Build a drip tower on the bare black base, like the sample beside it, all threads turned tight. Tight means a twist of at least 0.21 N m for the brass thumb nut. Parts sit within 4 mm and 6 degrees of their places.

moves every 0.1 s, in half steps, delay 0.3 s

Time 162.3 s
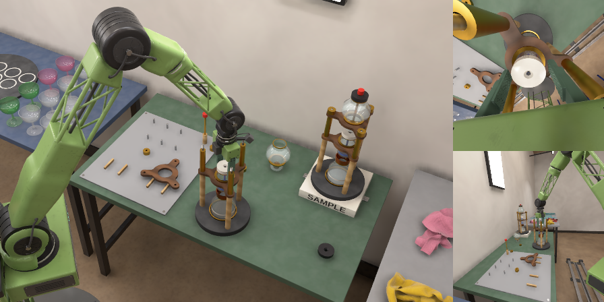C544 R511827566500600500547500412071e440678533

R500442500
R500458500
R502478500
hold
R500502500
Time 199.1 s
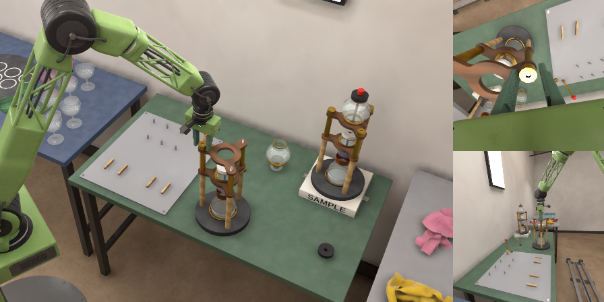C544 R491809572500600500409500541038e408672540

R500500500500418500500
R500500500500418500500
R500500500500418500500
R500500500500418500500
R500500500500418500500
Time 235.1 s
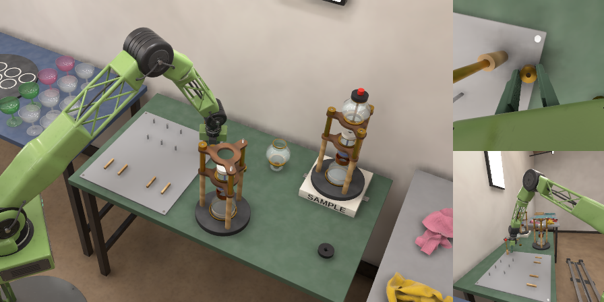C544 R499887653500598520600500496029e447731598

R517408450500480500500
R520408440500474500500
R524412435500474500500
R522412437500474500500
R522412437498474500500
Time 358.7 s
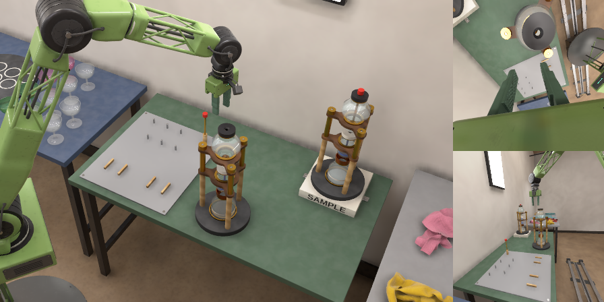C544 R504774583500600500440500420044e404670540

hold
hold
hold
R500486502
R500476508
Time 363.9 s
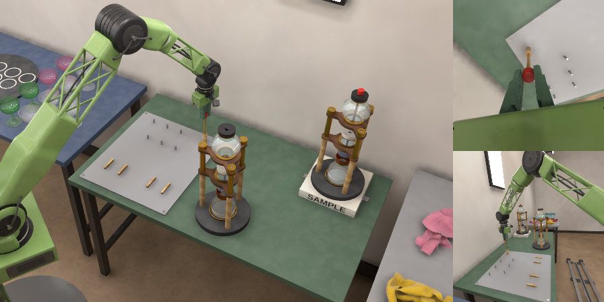C544 R490852661500600500432500426021e427712601

R500448500
R500446500
R500442500
R500422500
R500402500
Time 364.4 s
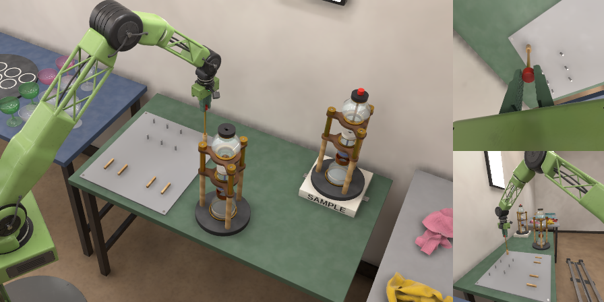C544 R490839661500600500432500426021e423706597

R500390500
R500388498
R502388488
R507392474
R513400454
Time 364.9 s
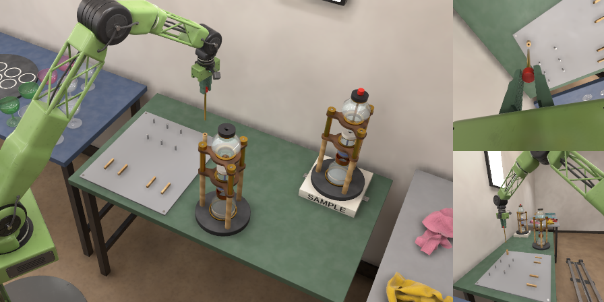C544 R490816661500600500432500426021e418698592

R518410434
R522424421
R524434411
R524440407
R524440405
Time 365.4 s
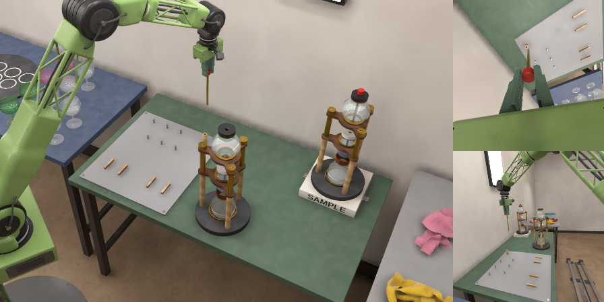C544 R493789650500600501432500426021e411688580

R526442405
R524440405
R524440407
R524440407
R526442405
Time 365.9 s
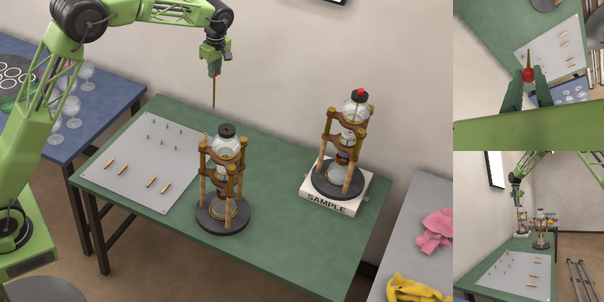C544 R500773624500600501433500426021e408679563

R526442405
R526440405
R524440405
R524440405
R524442409
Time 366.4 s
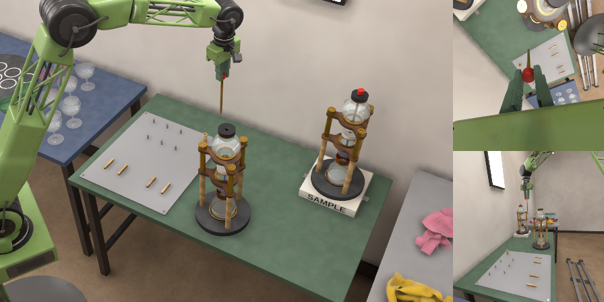C544 R506757599500600501433500426021e405673548

R522448417
R520460428
R513482452
R507504476
R502510492
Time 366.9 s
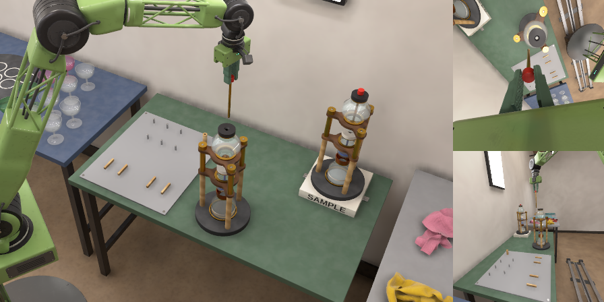C544 R512742574500600501433500426021e404669536

hold
R500500500
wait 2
R490500488
R481504477
R483510480
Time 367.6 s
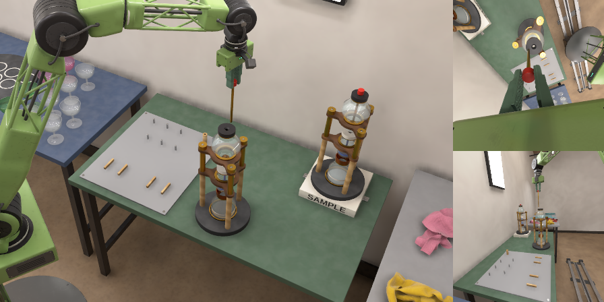C544 R514741569500600500433500426021e404669533

R490520490
R498526498
R498528498
R500538500
R502550500
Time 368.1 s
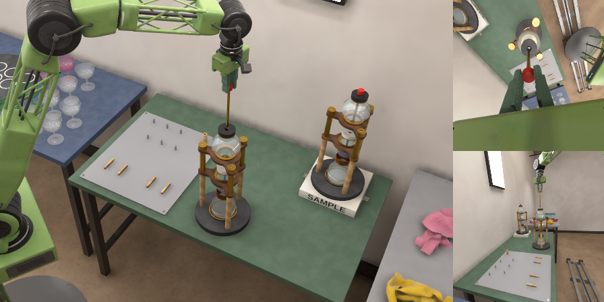C544 R511745566500600500432500426021e401667531

R500558500
R500562500
R500562500
R500564500
R500564500
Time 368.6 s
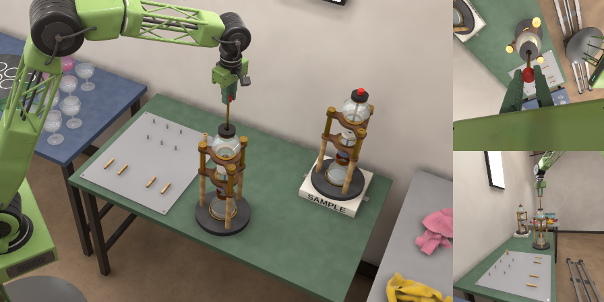C544 R511757565500600500432500426021e404669532

R500562500
R500558500
R498552500
R500538500
R500524500
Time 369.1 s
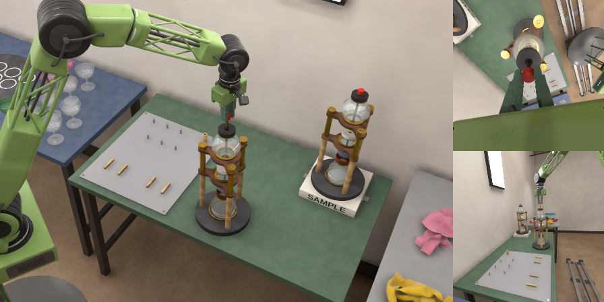C544 R511773566500600500432500426021e407670533

R500510500
hold
hold
R500502500500500500514
hold
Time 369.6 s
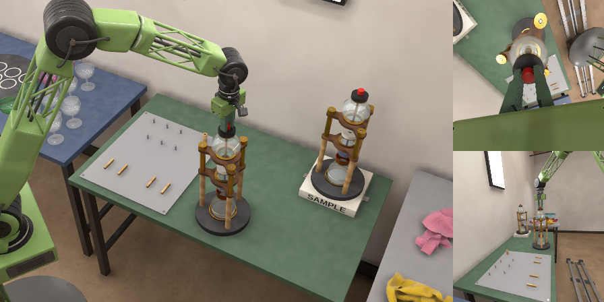C544 R511782566500600500432500426021e410672534

hold
hold
hold
hold
R500482500
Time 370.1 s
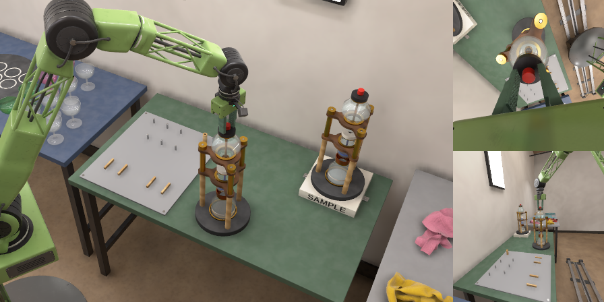C544 R511782566500600500432500426035e410672534

R500460500
R496438498
R490428498500500500540
R470430489500500500540
R448440483500500500540
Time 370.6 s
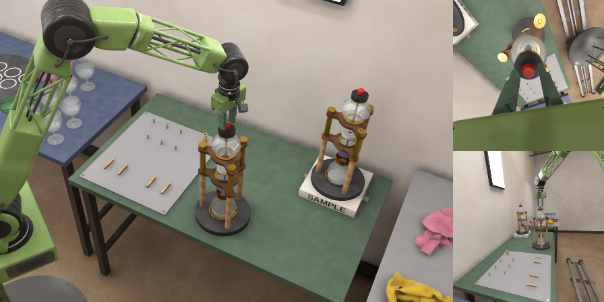C544 R511775565500600500432500426035e407670533

R427458474500500500540
R413472472500500500540
R409480470500500500531
R415482472
R435486476
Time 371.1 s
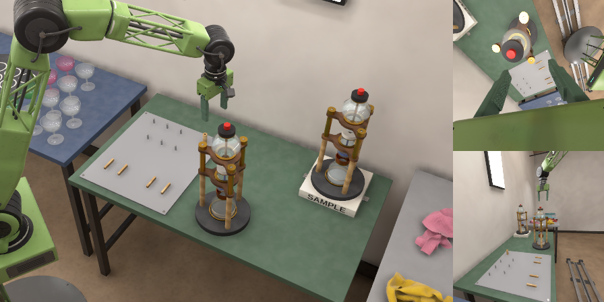C544 R495761560500600500432501426088e390662527

R456492485
R480496493
R494500498
hold
R500500500
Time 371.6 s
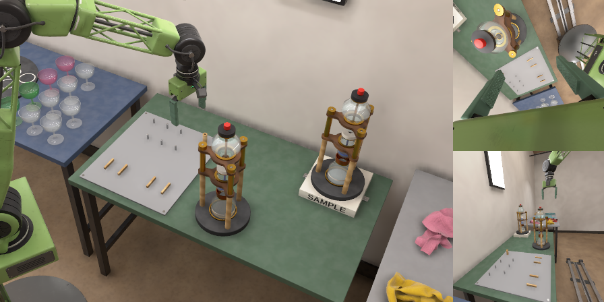C544 R480758555501600501433501426104e376658523

hold
hold
hold
hold
hold
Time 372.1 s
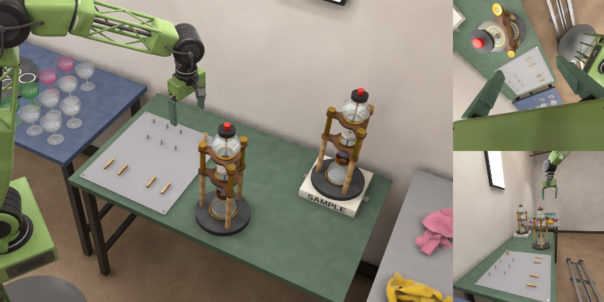C544 R480758555500600500432500426104e375657523

hold
hold
hold
hold
hold
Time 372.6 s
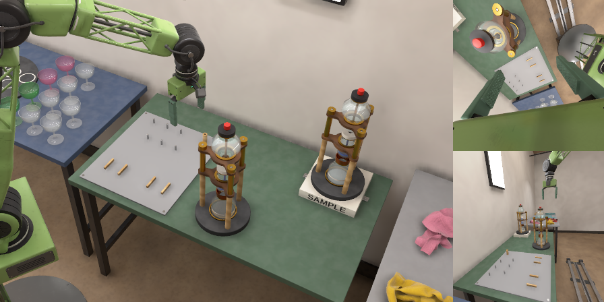C544 R480758555500600500432500426104e375657523

done
